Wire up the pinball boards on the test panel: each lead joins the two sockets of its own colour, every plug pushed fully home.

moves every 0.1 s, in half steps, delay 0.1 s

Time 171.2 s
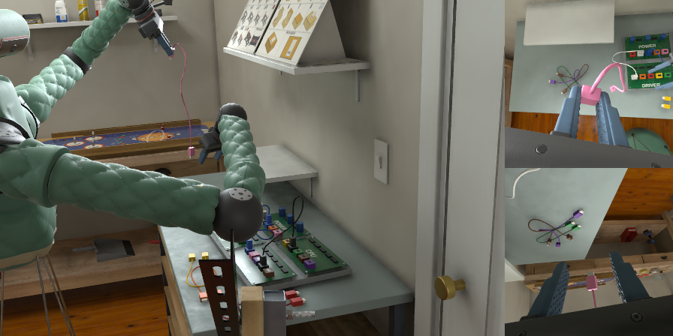C517 R458625693458571557419500441049e486614538 L431543729544585527510525404019e326550794

hold
hold
hold
hold
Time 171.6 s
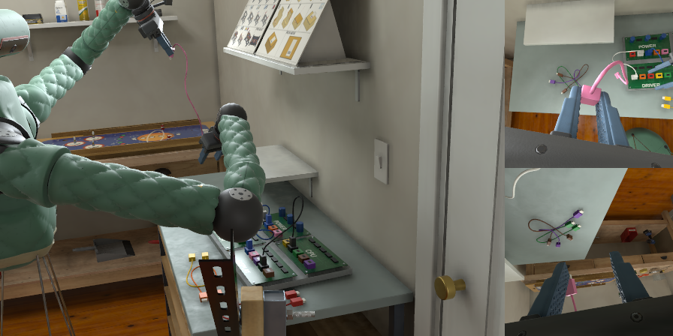C517 R458625693458571557419500441049e486614538 L431543729544585527510525404019e326550794

hold
hold
hold
hold
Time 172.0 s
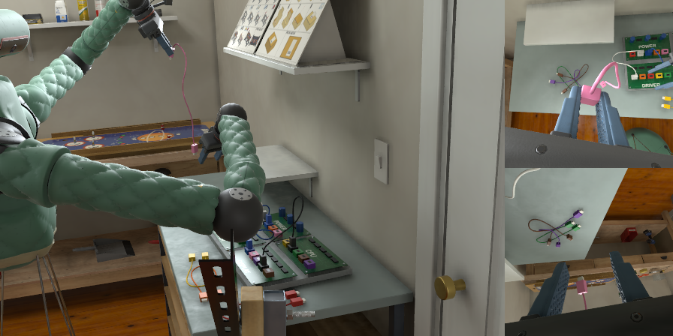C517 R458625693458571557419500441049e486614538 L431543729544585527510525404019e326550794

hold
hold
hold
hold
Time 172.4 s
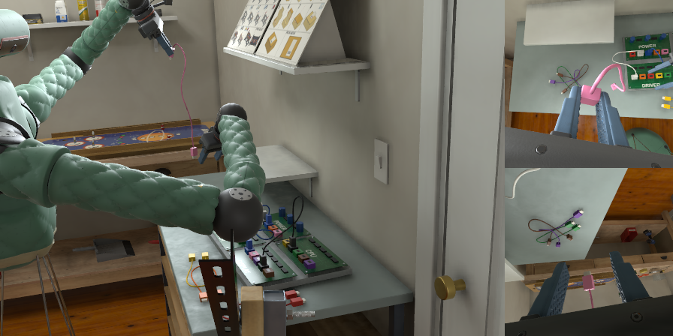C517 R458625693458571557419500441049e486614538 L431543729544585527510525404019e326550794

hold
hold
hold
hold
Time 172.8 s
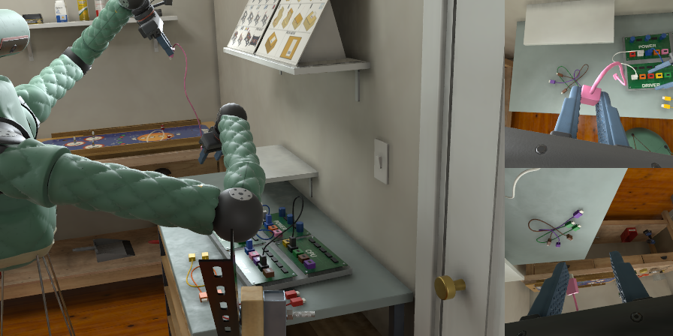C517 R458625693458571557419500441049e486614538 L431543729544585527510525404019e326550794

hold
hold
hold
hold
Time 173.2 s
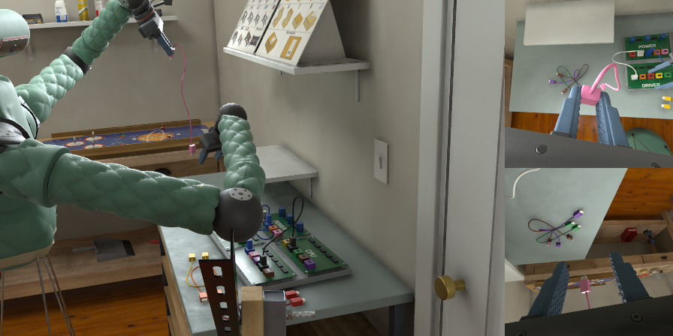C517 R458625693458571557419500441049e486614538 L431543729544585527510525404019e326550794

hold
hold
hold
hold
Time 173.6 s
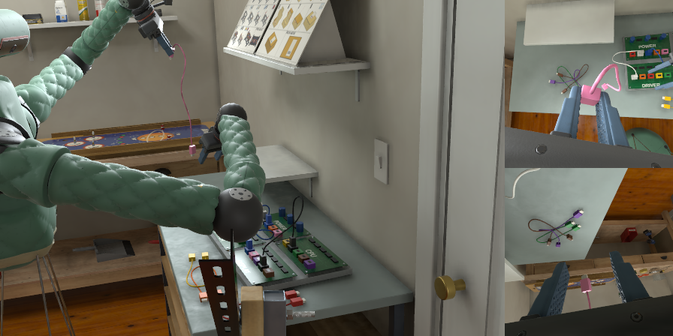C517 R458625693458571557419500441049e486614538 L431543729544585527510525404019e326550794

hold
hold
hold
hold
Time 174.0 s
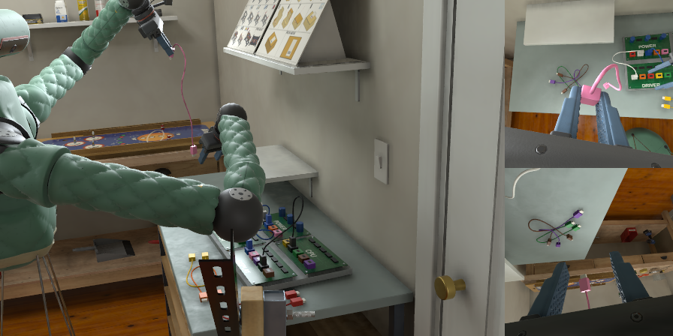C517 R458625693458571557419500441049e486614538 L431543729544585527510525404019e326550794

hold
hold
hold
hold
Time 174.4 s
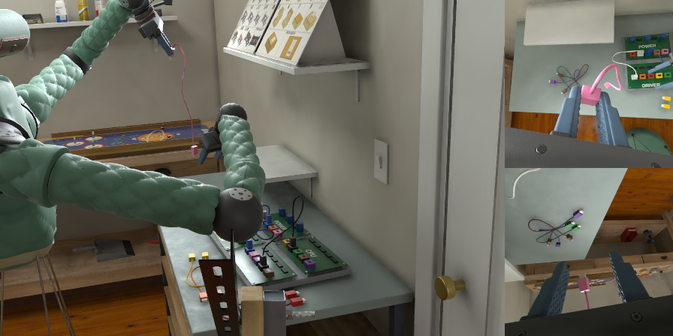C517 R458625693458571557419500441049e486614538 L431543729544585527510525404019e326550794

hold
hold
hold
hold
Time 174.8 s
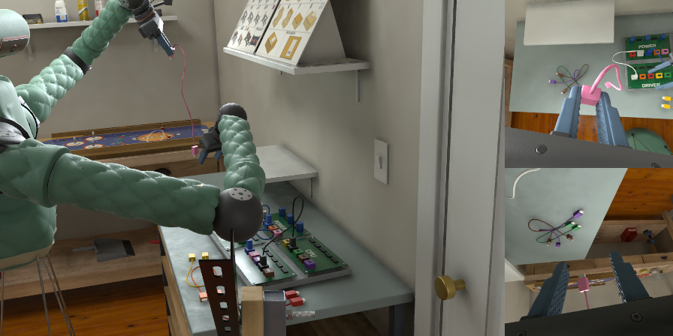C517 R458625693458571557419500441049e486614538 L431543729544585527510525404019e326550794

hold
hold
hold
hold
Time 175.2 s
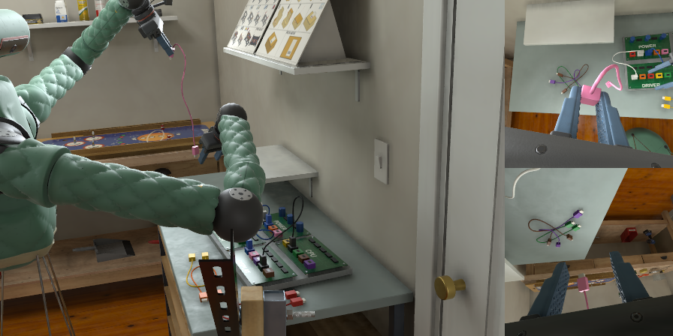C517 R458625693458571557419500441049e486614538 L431543729544585527510525404019e326550794

hold
hold
R495498509500498500500
R489498524500496500500
R484498543500490500500
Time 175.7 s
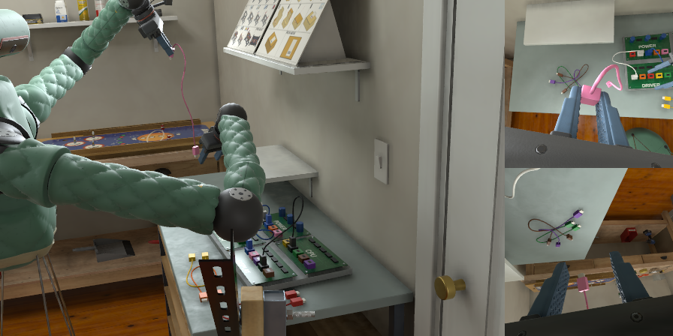C517 R458625693458571557420500440049e486614539 L431543729544585527510525404019e326550794

R483500560500486500500
R477500568500486500500
R477500568500486500500
R478500567500486500500
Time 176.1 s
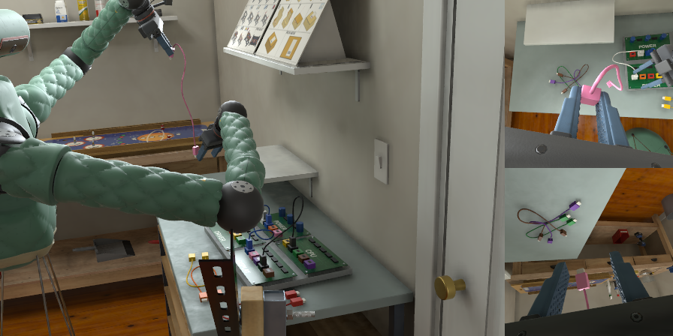C517 R454626708452571552426500432049e486614559 L431543730544585527510525404019e326550794

R480500561501486498500 L498496493
R484498545503488499500
R489496530502494501500
R493496512500498500500
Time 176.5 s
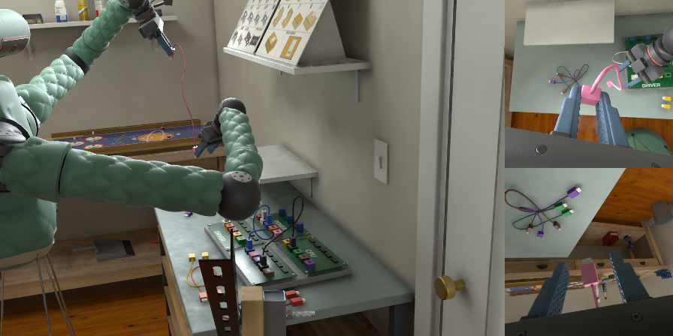C517 R451627720448571547433500426049e484614570 L431543730544585527510525404019e327550793

hold
hold
R493498502504500499500
R487498508509502499495
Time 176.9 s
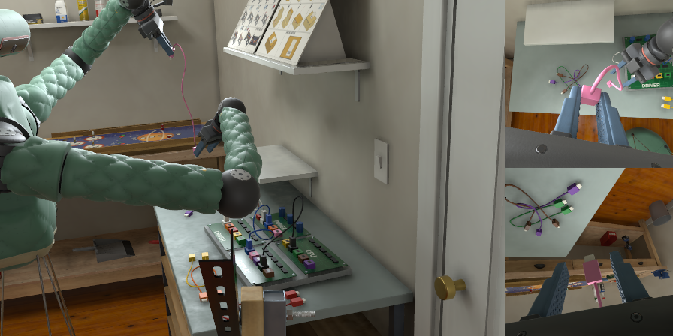C517 R450627722447571547434500425049e484614572 L431543729544585527510525404019e327550793

R477498515509502499500
R474496520507502498491
R477496517
R483496511503500499496
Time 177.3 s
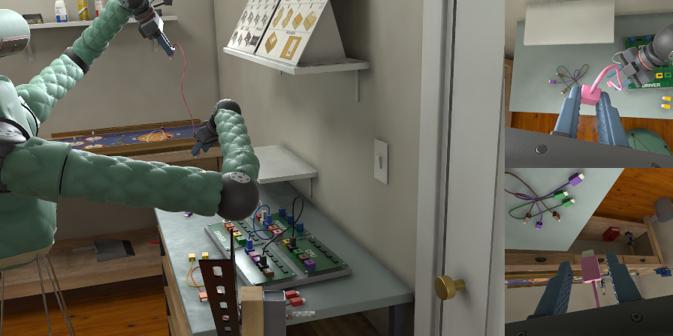C517 R446627725448569551433505426040e483616574 L431543729544585527510525404019e327550794

R490496503
hold
R499498497
R499498497500500500464
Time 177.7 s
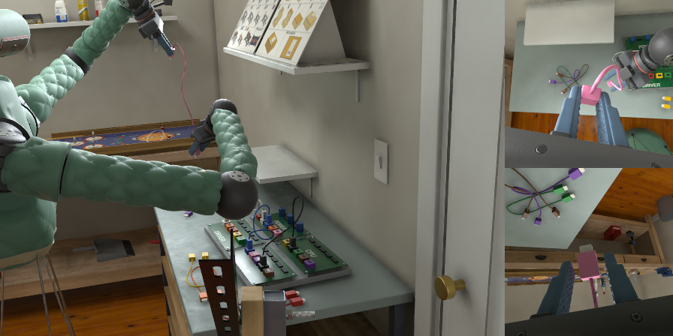C517 R444627727449568552433506426036e483616575 L431543729544585527510525404019e327550793

hold
R497496497
hold
R499496496 L498498493
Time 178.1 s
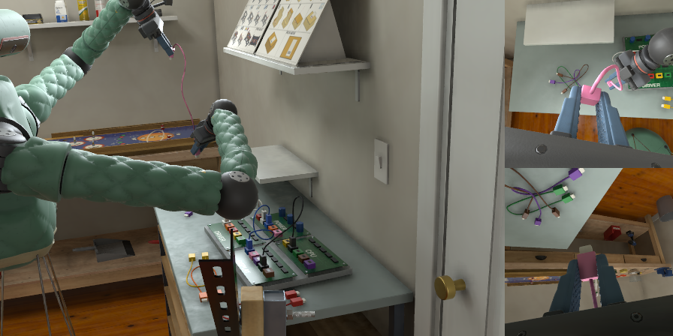C517 R444627727449568552433506426019e483616576 L431543729544585527510525404019e327550794

R505496491500498500500 L504506484499500497500
R514498486499496497500 L512518472499498497500
R525500477497492497500 L523538453499498497500
R536500466498486495500 L532552435498496495500
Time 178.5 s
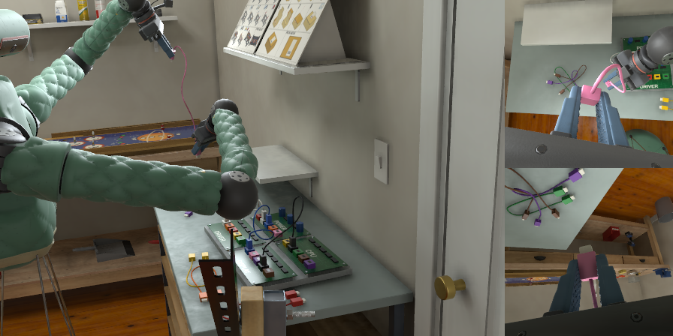C517 R446627726448569550435506425019e483615574 L433546726545585527511524404019e331550793

R547500457498482495500 L537562426496496492500e555508494
R553500453496480494500e502498494 L538564424496496492500e560506492
R556500452496480492500e502496494 L536564424498496493500e567508490
R556502450496478492500e504492495 L534564423496498492500e574510484
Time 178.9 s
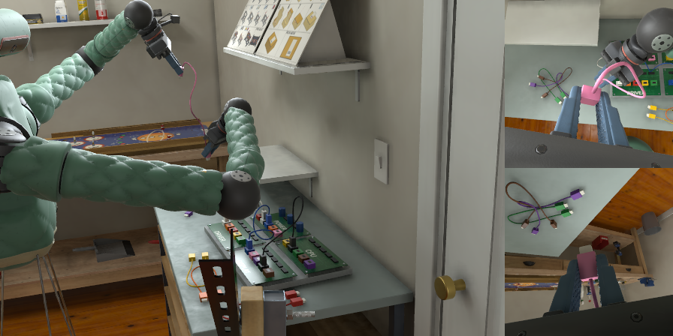C517 R456628718445572543444506417019e484614571 L440559713548584527515522404019e341550792

R556500450496478494500e503488497 L535562426496498494500e574514484
R554500449495478496500e503488499 L535564426496496494500e580516480
R556500450496478494500e503488503 L537564426496496492500
R558500451496478494500 L538564424496496492500
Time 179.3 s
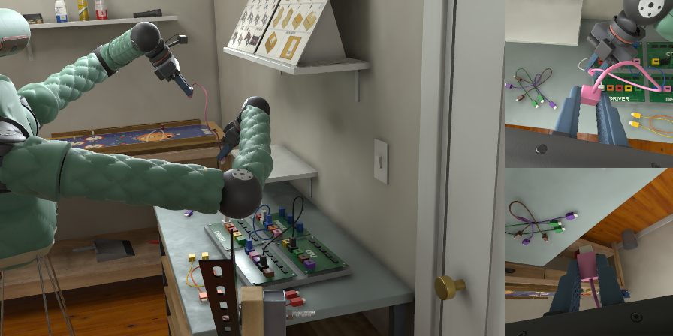C517 R470629706442576529461505408019e486611566 L450575695552582526519519404019e362551786

R556500452497478497500 L536564424498496493500
R556500450496478499500 L536564424498496493500
R556500450496478499500 L538564424496496492500e586528461
R556500452496478499500 L537562426496498494500
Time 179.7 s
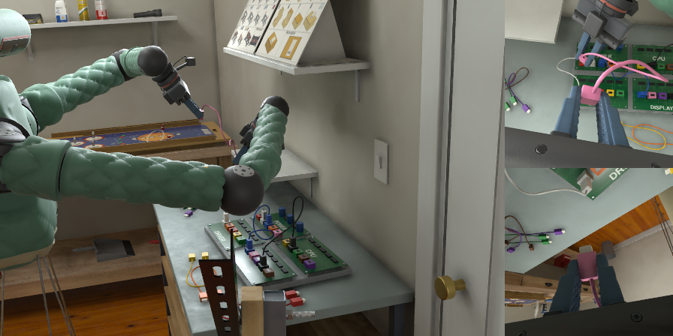C517 R482629697440577519475504403019e486608565 L457589680555580526523516404019e378555780

R554500451498478499500 L535562426496498494500
R554500451497478501500e504470512 L535564426496496492500
R554502451497478501500e507448509 L535564426496496492500
R553504453497478501500e507438511 L536566424496496492500
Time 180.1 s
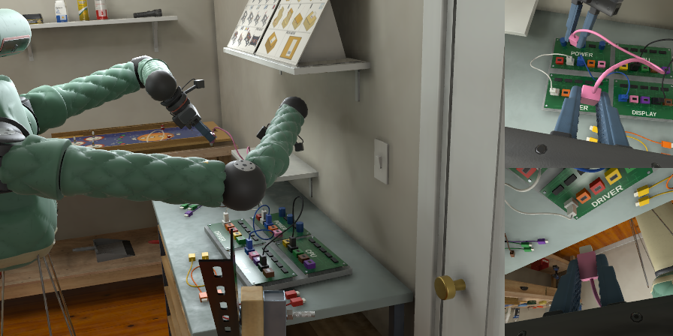C517 R496630685437577505494502400019e488600563 L467605662558577525526511404019e401563766

R545516459497478501500e505444523 L535564426496498492500
R536528466497478503500e500454534 L537564426496498494500
R525544473499478504500e498476542 L537564426496496494500
R516556480499478504500e494492547 L533566431496496492500
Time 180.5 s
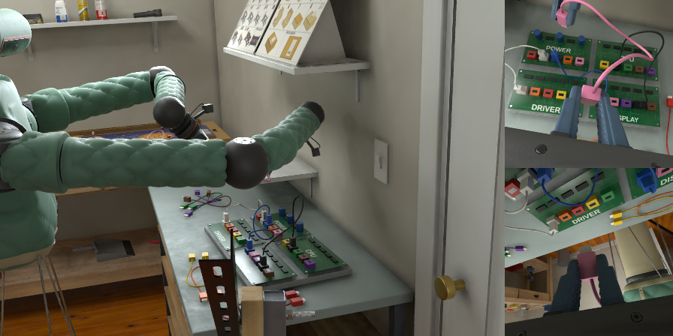C517 R505636677435576493511500401019e489589565 L476620647561575525529507405019e416572753

R513564481498478506500e492502557 L529574438496498492500
R512564485498480506500e490508558 L525580449496498492500
R509564488499482504500e488514557 L517586464496496492500e527562467
R506566489499484504500e488528557 L511594474496496494500e513568475
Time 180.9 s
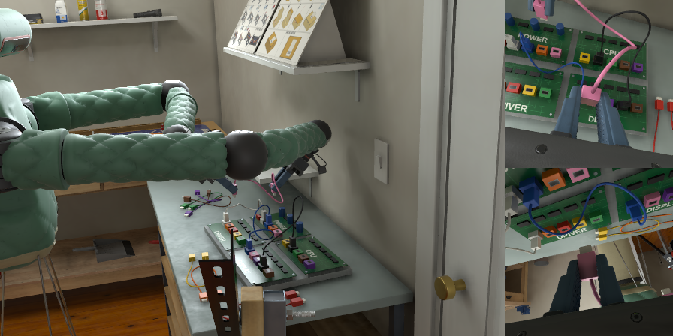C517 R509650674433572482526500404019e488589572 L482638634564573524532503405019e425584742

R503564492499488504500 L511594483496498494500e507570481
R500566494499494502500 L511598487498498495500e504570484
R497558497500498500500 L517588495e500560489
R497552497 L521584501e496554494
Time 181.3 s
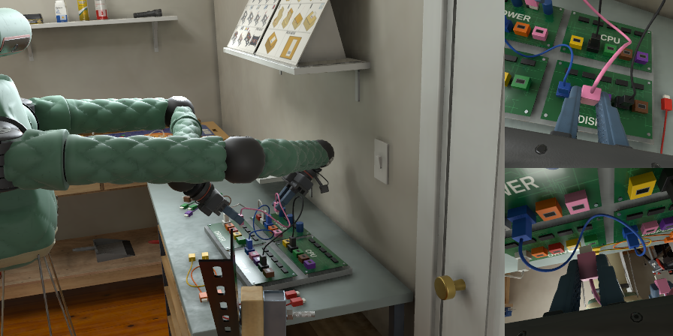C517 R510663672433571477533500406019e486594576 L485656631566571524534500406019e427594738

R496540499 L525566507e494540498
R496526499 L526544509e496524501
R496516499 L521526507
R496508499 L511510504
